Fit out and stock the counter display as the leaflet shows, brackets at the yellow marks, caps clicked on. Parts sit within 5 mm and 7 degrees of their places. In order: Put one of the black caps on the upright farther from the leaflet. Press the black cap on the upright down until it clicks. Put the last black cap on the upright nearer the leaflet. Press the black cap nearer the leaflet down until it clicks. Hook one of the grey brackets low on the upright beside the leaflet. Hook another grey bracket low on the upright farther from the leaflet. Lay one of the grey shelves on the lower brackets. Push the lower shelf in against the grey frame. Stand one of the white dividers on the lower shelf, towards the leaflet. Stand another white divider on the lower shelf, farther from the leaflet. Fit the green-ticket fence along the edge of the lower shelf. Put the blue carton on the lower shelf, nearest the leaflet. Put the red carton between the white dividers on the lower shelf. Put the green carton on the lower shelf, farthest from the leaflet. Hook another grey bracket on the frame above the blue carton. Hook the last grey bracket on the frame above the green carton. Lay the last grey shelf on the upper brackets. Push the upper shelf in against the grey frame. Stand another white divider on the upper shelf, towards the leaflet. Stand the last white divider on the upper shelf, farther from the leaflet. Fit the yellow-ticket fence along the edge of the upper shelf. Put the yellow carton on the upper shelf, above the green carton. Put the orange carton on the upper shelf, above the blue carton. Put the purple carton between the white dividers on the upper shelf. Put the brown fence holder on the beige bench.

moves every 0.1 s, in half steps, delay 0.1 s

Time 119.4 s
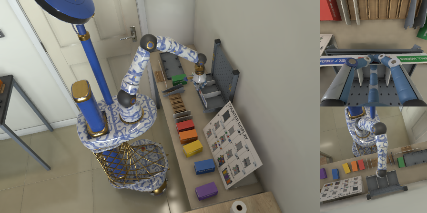C552 R545806521500600500531500595000t500494645i505503645m491505646e473704518

hold
R500510500502502496500
R498520500504504494500
R498522500504504496500
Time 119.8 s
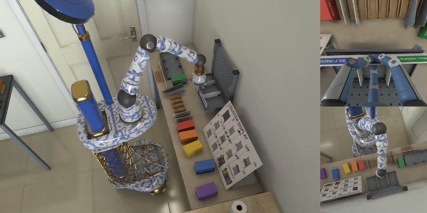C552 R544807521502600501532498595000t500494645i505503645m491505646e473704518

R498520500502502498500
R500520500502500498500
R500518500
hold
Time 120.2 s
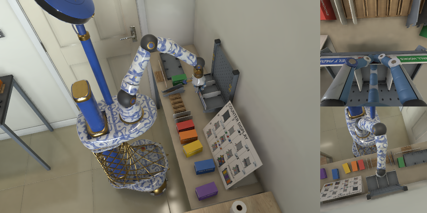C552 R544812522503600503533496594000t500494645i505503645m491505646e474705518

hold
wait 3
R500500500t500510495i487493492m513492492
Rt500499500i499500500m501500500
Ri501500500m499500500
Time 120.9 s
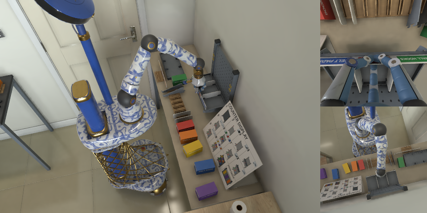C552 R544812522504600503533496594000t500494646i506503646m491505646e474705518

Rt500499499i501501499m499501499
Rt500499499i501501499m499501499
Rt500498499i502501499m499501499
Rt500494501i506504501m495503500
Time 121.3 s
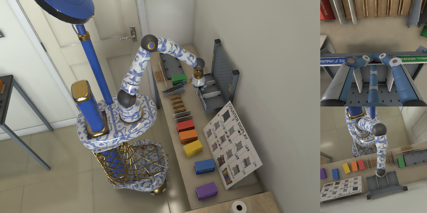C552 R544813522504600503533496594004t500491646i508504646m489507646e474705518

Rt500493501i506504501
Rm497501501
Rm500500501
R500490500e494500504
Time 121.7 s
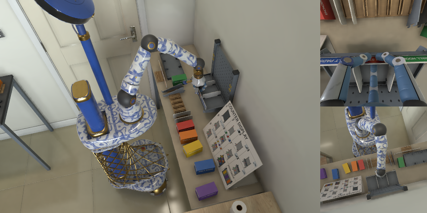C552 R544812522504600503533496594016t500484646i513507646m485509646e474705518

R500470498i501501500e486492500
R488456488500506500500t500494500i506504500m496502499
R467454467500512502500t500488500i510506500m491505499
R453460443500518502500t500484500i514508500m486508500
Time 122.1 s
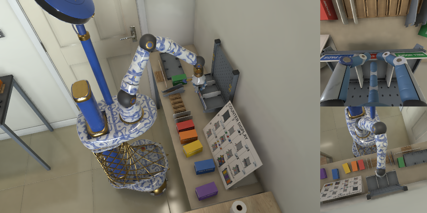C552 R544807521504600503534496594019t500482646i515509646m485509647e471703517

R447470423500524502500t500483500i516509500m484509500
R456486409500528502500t500482500i516509500m483509500
R474504398498528502500t500484500i515509500m485509500
R494514392498528502500e516498480
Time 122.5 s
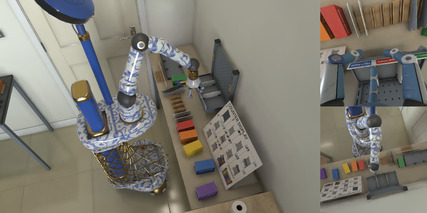C552 R534801506503600503548495587059t500462646i532518646m468518646e463695508

R502520392498526502500e530508485
R506520390498526502500e538512485
R506522388498526502500
R508520390498526502500m499500500
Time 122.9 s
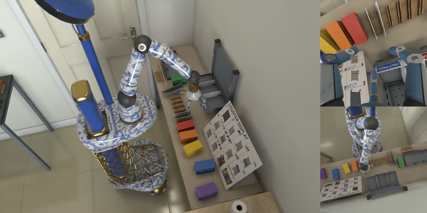C552 R533805484503600502564497576080t500452646i542524646m458524647e468695503

R506522392498526502500
R506520392498528500500
R506520392498528500500e551526471
R506522394498526500500e553530469
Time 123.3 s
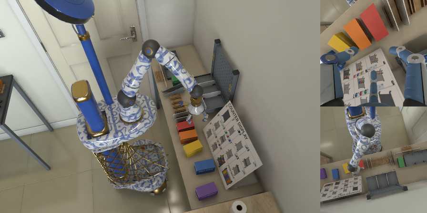C552 R534809461502600501578498562081t500451646i542524646m458524647e479699497

R506522392498526500500e555534461
R506520392500526500500
R506520392500526500500
R506522392498526500500
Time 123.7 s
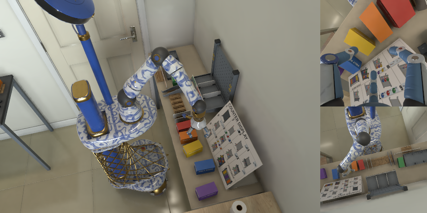C552 R536814439501600501589498546081t500451646i542524646m458524647e490706489

R506522392498528500500
R506520394498526500500e543550441
R506520394498526500500
R504528404498524500500
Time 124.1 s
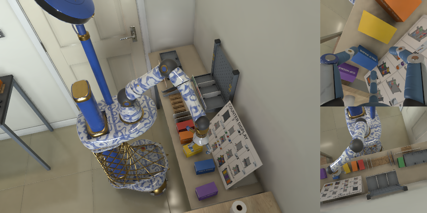C552 R537818416500600501596499528081t500451646i542524646m458524647e500715476

R505538422498520500500
R503542450498512500500
R502540478
R500528496
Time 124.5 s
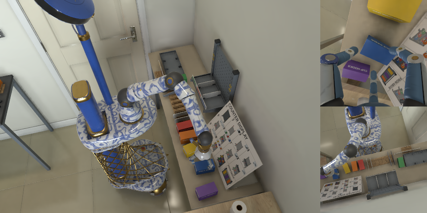C552 R538826399499600500599501515081t500451646i542524646m458524647e505726464

R500512500
hold
hold
hold
R498514502500498500500
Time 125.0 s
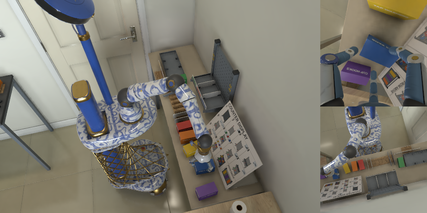C552 R538829399500600500599500514081t500451646i542524646m458524647e506727463

R496530504502496500500
R496536504502496500500e510518496
R498534502
R500530500
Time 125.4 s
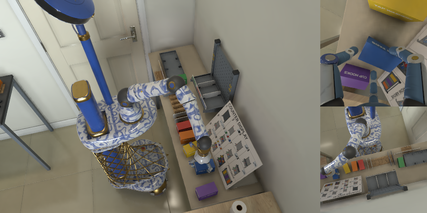C552 R537834399500600500599500516081t500451646i542524646m458524647e507730462

R500526500
R500514500
hold
hold
